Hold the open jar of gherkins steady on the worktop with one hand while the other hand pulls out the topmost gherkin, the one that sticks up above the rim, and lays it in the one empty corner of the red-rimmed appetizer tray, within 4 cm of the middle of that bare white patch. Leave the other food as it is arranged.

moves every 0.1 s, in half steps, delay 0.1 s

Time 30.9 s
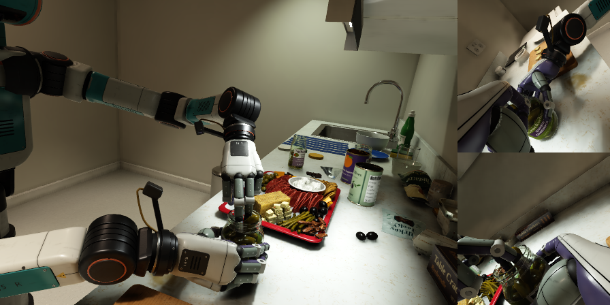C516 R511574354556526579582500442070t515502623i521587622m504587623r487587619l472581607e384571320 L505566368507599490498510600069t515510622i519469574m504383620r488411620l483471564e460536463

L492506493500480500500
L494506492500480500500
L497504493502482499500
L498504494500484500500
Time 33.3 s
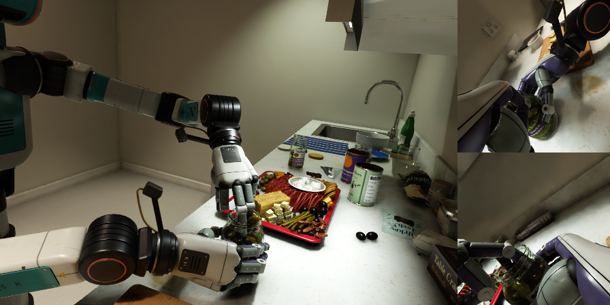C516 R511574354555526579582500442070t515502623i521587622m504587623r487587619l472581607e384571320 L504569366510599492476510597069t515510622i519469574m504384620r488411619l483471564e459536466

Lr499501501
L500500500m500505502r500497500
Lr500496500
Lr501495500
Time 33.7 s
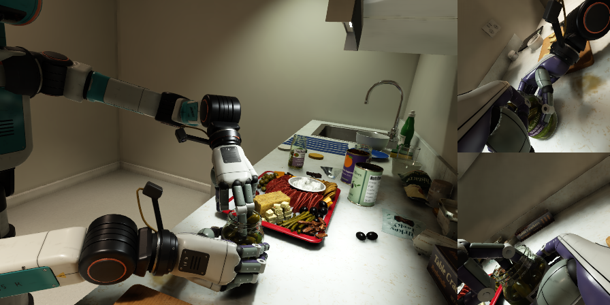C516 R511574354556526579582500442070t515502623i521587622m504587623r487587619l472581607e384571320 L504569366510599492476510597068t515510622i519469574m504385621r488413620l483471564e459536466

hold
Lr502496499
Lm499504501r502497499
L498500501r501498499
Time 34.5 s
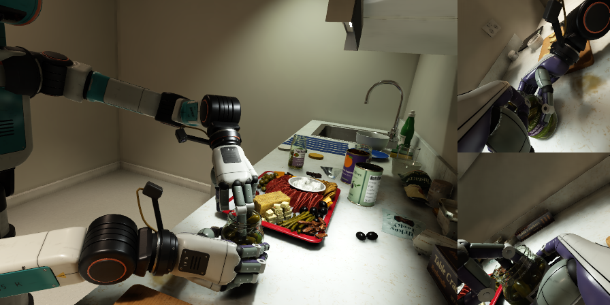C516 R511574354556526579582500442070t515502623i521587622m504587623r487587619l472581607e384571320 L504569366510599492476510597068t515510622i519469574m505385621r489411620l483471564e459536466

Lr498496500
Lm499503501
L500498500r500497499
L498490501r502498499
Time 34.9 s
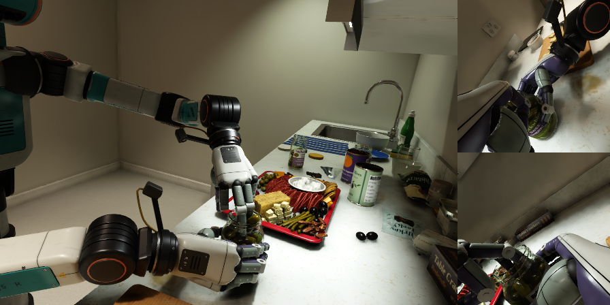C516 R511574354556526579582500442070t515502623i521587622m504587623r487587619l472581607e384571320 L503569366510599492476510597068t515510622i519469574m505385621r487410620l483471564e459536466

L498482501
L498472501r502497499
L497466503r502496499
L496460501
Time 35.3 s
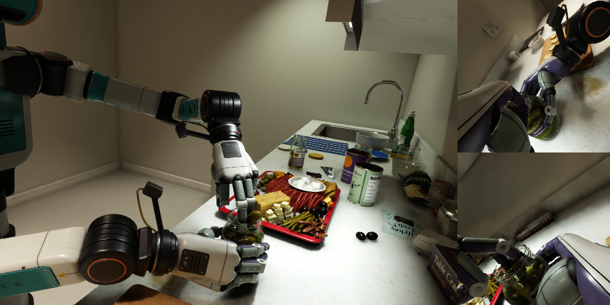C516 R511574354556526579582500442070t515502623i521587622m504587623r487587619l472581607e384571320 L504566367510599492476510597068t515510622i519469574m505385621r488410619l483471564e460535466

L497456500501500502500r501497500
L500448500m499503501
L499446506r500498500
L500454526500502500500r500497500
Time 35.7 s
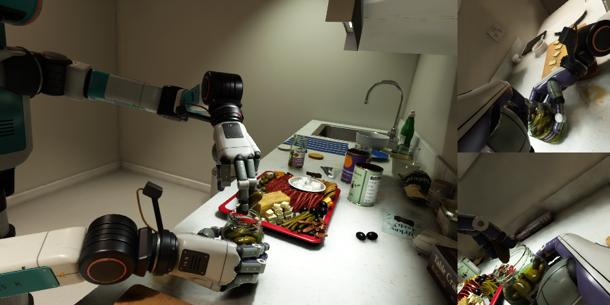C516 R511574354556526579582500442070t515502623i521587622m504587623r487587619l472581607e384571320 L503556367509599493476509597069t515510622i519469574m505384620r489410619l483471564e461530465

L501470548501504502500r499496500
L502486566503506503500e492488548
L502498576504506505500r499495499
R498498501 L504506581504508505500r500496499
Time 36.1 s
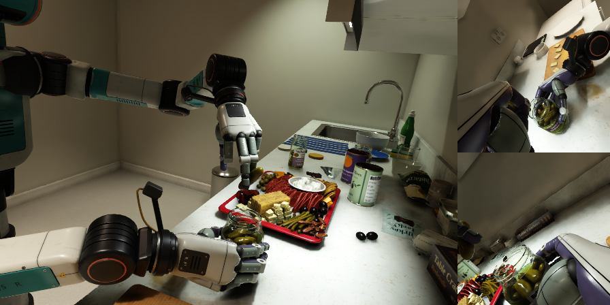C516 R511574354555526579582500443070t515502623i521587622m504587623r487587619l472581607e384571320 L504549377508599493478508597069t515510622i519469573m505384620r488409620l483471564e460527472

L504514584502508506500r502496499
L503524580501508504500
R500498500 L502532576503506503500
R500498500 L503536570504506505500m499503501r501497500
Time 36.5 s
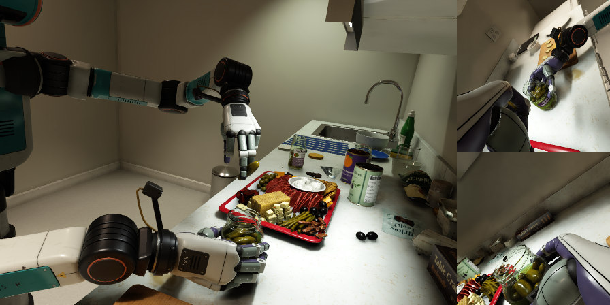C516 R511574354556526579582500442070t515502623i521587622m504587623r487587619l472581607e384572320 L505553395505600495484506599069t515510622i519469573m505384620r488409619l483471564e456528484

L502538566502506506500r500497500
L503538557503504503500
L503536552503504503500
L501538540
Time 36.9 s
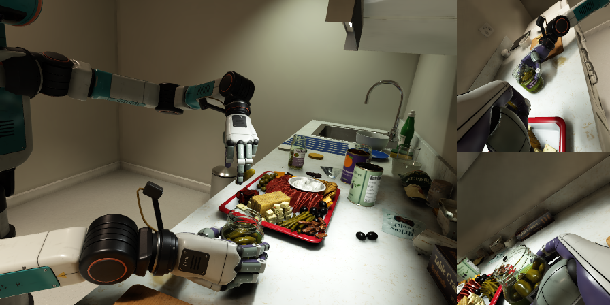C516 R511574354556526579582500442070t515502623i521587622m504587623r487587619l472581607e384572320 L506561409502600497488504599069t515510622i519469573m505384620r488409620l483471564e451531493

L500540528501502502500e488504517
L498540517
L500536510
L498532504m499504501
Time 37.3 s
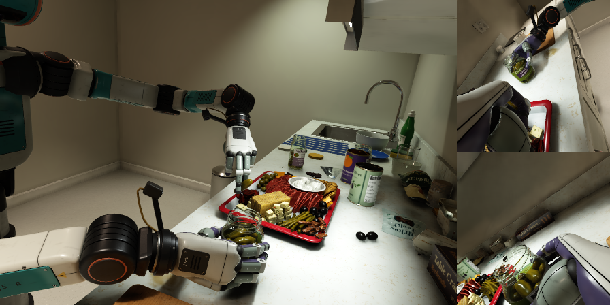C516 R511574354555526579582500442070t515502623i521587622m504587623r487587619l472581607e384571320 L506570416500600497490503599069t515510622i519469573m505384620r488409620l483471564e449533497

L498526501
L500516500
Lm499503501
hold
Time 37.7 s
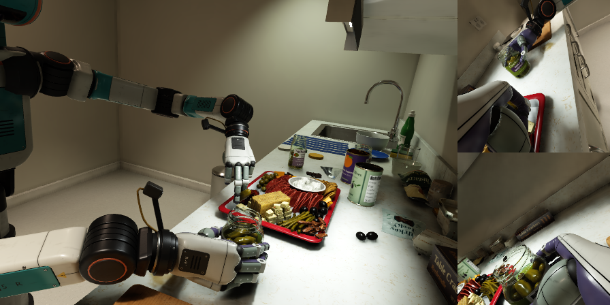C516 R511574354555526579582500442070t515502623i521587622m504587623r487587619l472581607e384571320 L506576417500600497490503599068t515510622i519469573m505385620r488409620l483471564e448535497

hold
hold
L497498500
L499496498
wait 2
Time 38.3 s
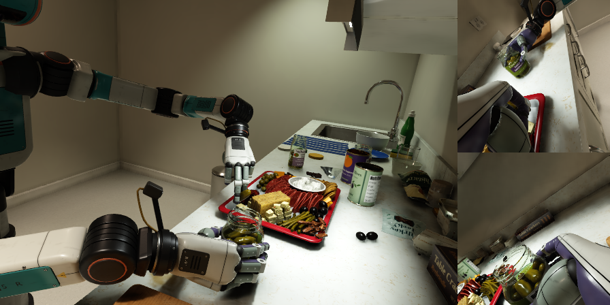C516 R511574354555526579582500442070t515502623i521587622m504587623r487587619l472581607e384571320 L506576416500600497490503599068t515510622i519469573m505385620r488409620l483471564e448535497

hold
L498508501500502500500
L498518501
L497520500499500498500
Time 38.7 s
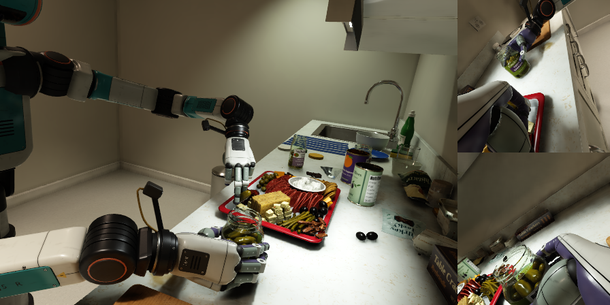C516 R511574354555526579582500442070t515502623i521587622m504587623r487587619l472581607e384571320 L506577416500600498491502600068t515510622i519469573m505385620r488409620l483471564e448535497

L499518498
L500516500
L500514500
L498506501
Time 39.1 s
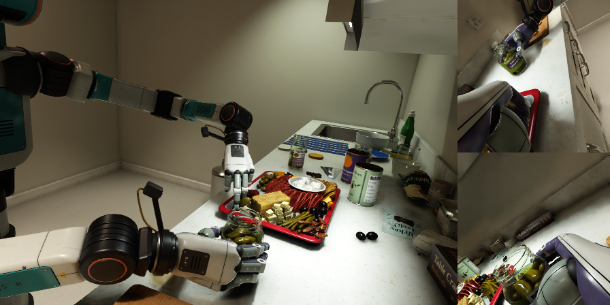C516 R511574354555526579582500442070t515502623i521587622m504587623r487587619l472581607e384571320 L506581416501600497490503599068t515510622i519469573m505385620r488409620l483471564e448537497

hold
L498500501498502501500m500502501
hold
L499498498500500500500
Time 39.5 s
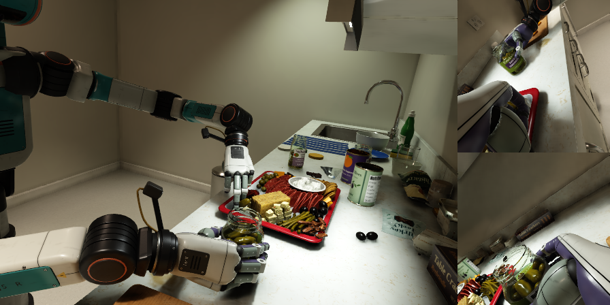C516 R511574354556526579582500442070t515502623i521587622m504587623r487587619l472581607e384571320 L506582417500600496491504600069t515510622i519469573m505384620r488409620l483471564e447537497

hold
Lm499502501
Lm500496499r501498499
Lm500495498
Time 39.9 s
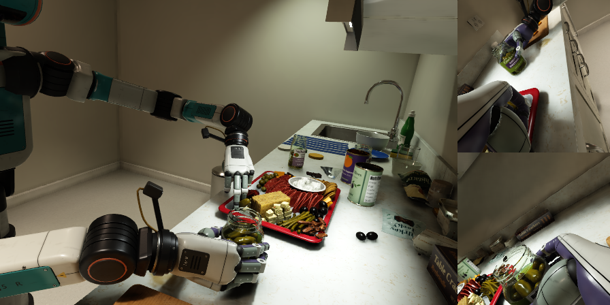C516 R511574354556526579582500442070t515502623i521587622m504587623r487587619l472581607e384571320 L506582416500600496491504600068t515510622i519469573m506385621r488409620l483471564e447537497

hold
Lm501495498
hold
Lm501496498r501498500
